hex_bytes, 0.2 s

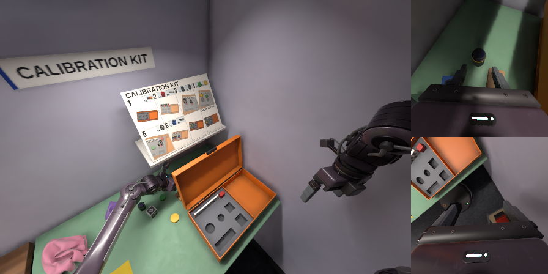R 370 418 221, 0 100 0, 99 0 15, 110. L -155 675 450, 40 70 59, 83 0 -56, 58. Base. Head -9 39. Camera 741, 0 63 78, 100 0 0

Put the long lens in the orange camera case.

8008008008008008000008327F188F7F57D67FE7A9800800800800800
